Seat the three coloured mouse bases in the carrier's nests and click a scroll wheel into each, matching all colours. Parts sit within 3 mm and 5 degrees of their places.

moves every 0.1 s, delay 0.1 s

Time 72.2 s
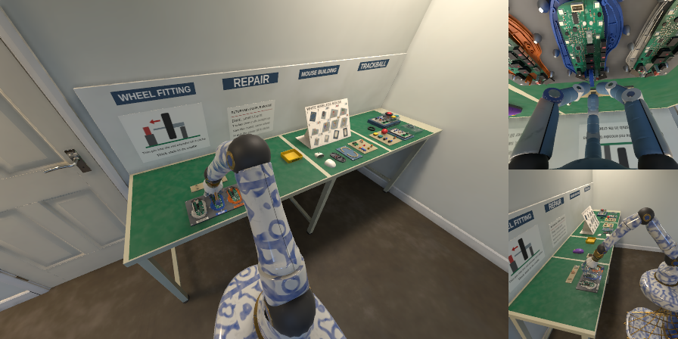C541 R446665399477586545404471507012t500485647i513507646m490506644e496555324

R501496500m496503501
hold
hold
hold
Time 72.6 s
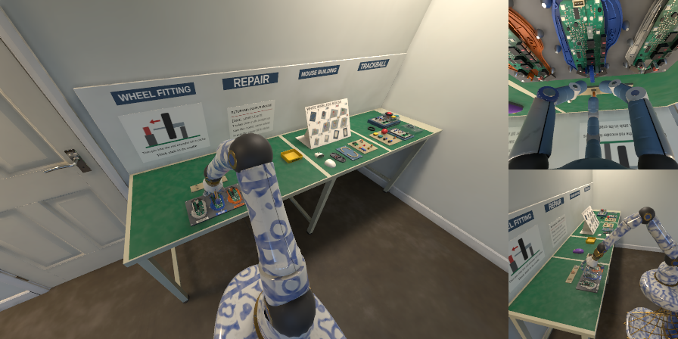C541 R447664400477586545404471507023t500480647i517510647m484510646e497554324

R497493507t500502499i498499499m501499500
R493487515t500506498i494496497m505497498
R488488527500499499500t500502500i499499500m501499500
R483493536501497498500t500504499i496498498m504498498
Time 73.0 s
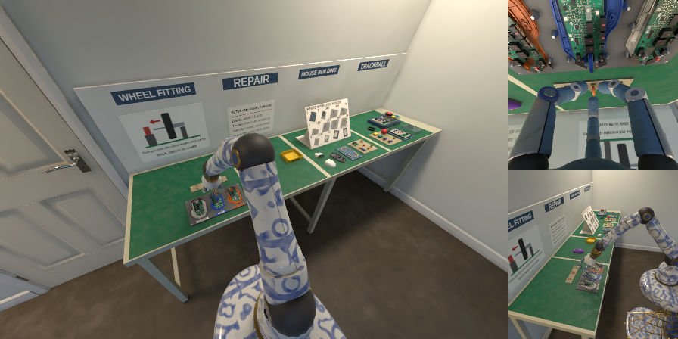C541 R445660404477587545404472506017t500484646i514508645m486508645e499555325

R481498541501497498500t500498501i502502502m498501501
R481502539502497498500
R486506530
R491509519501499500500
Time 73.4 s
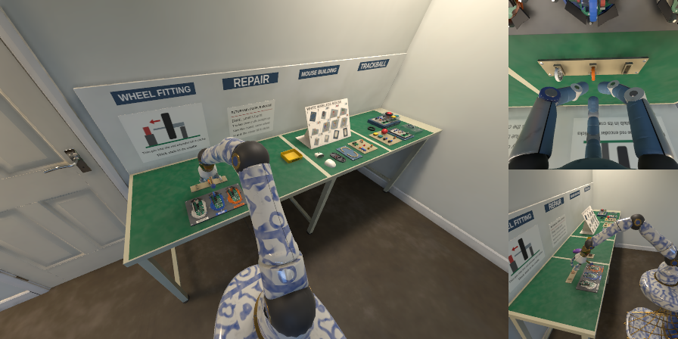C541 R437660420478587544403475502018t500483646i515509646m485509646e497566336

R496506509501499500500
R499502503
hold
R500500500
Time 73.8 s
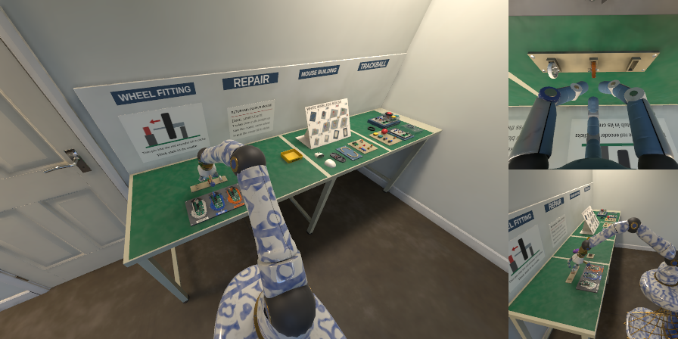C541 R435662424478587545403475501019t500482646i515509647m485509646e495572339

hold
hold
R500506499
R499511499
R499512499
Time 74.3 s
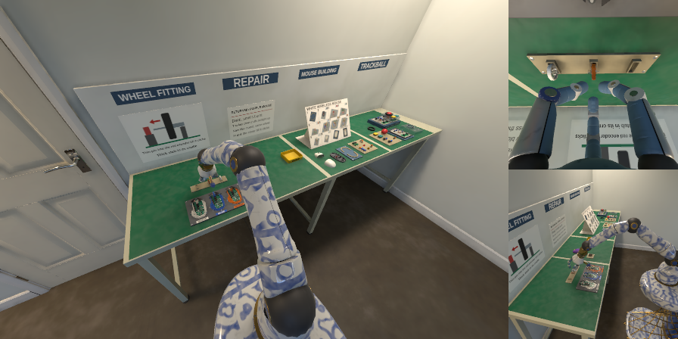C541 R435664424478587545403475501019t500482646i515509647m484509646e495572339

R500508500
R501506500
R500505500
R500503500
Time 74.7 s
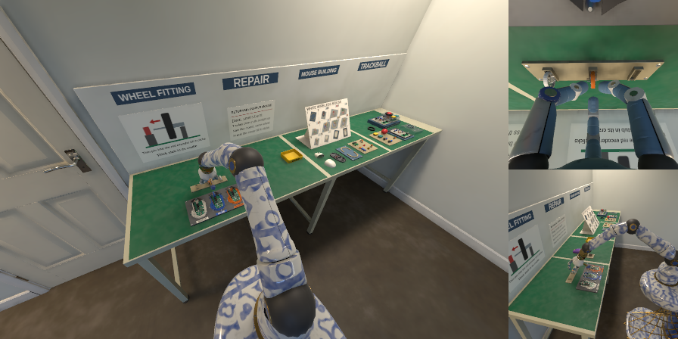C541 R435668423478587545403475501019t500482646i515509647m484509646e494574340

hold
Rt500503500i497498500m501499501
Rt500505500i496497500m503498501
Ri495497500m504498500
Rt500504500m505497500
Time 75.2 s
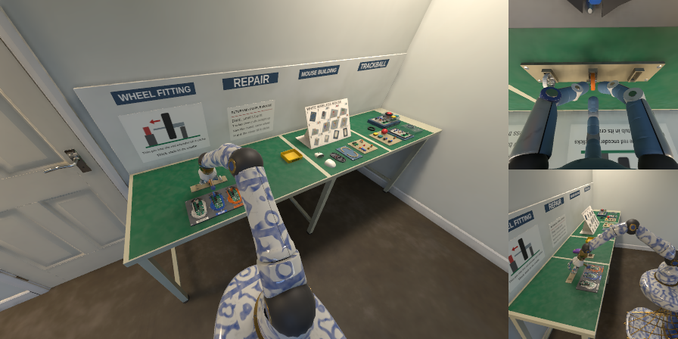C541 R435668424478587545403475501016t500485647i513508647m485509647e494574340

Rt500503499i496497498m505497498
Rt500505497i493496496m507496496
Rt500503498i495497497m503498497
Rm501499499
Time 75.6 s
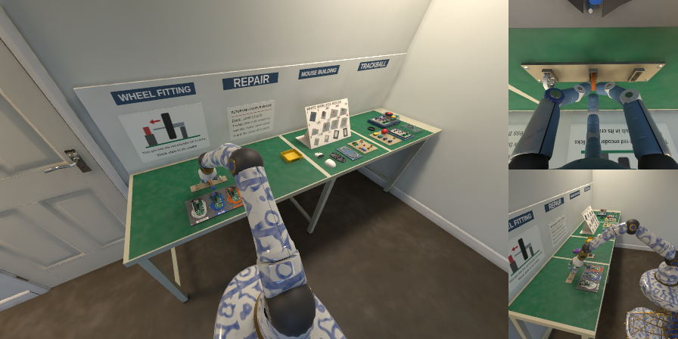C541 R435668424478587545403475501008t500487647i510506647m490506646e494574340

hold
Rt500504498
Rm501500500
hold
R500497499t500505498i495497497m502499499
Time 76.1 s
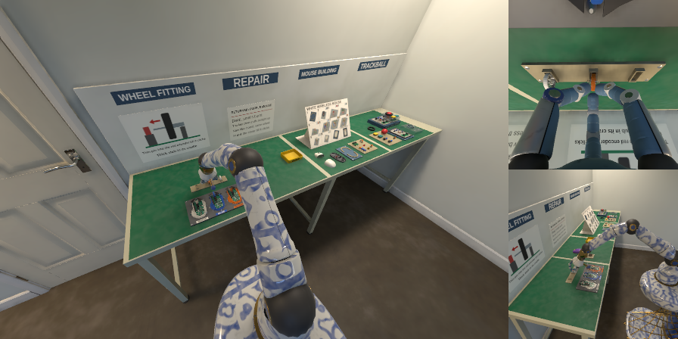C541 R435668424478587545403475501006t500487646i509506646m492504644e494574340

R501494499i495496497
R503491498
R508489497t500505498m501499499
R518487493
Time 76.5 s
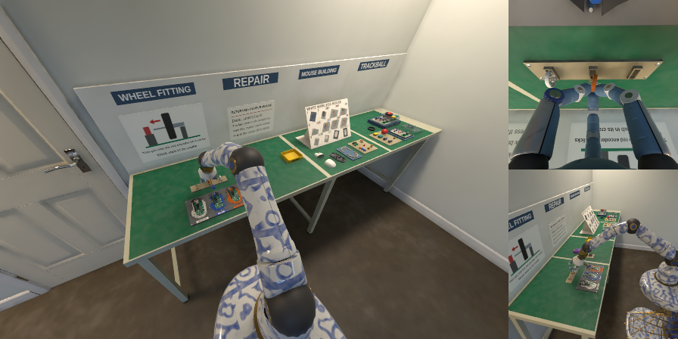C541 R435667423478587545403475501004t500488646i508506645m493504644e494573339

R529487489
R540490484
R547495481
R548499480
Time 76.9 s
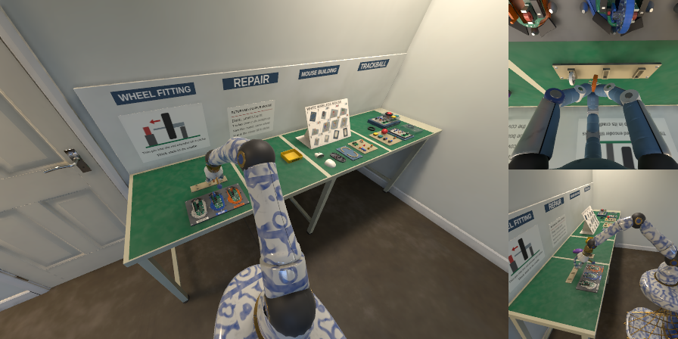C541 R447661419478586545403475501003t500489646i508506645m494503643e502564335

R545501482
R536502486
R526503490
R513502494
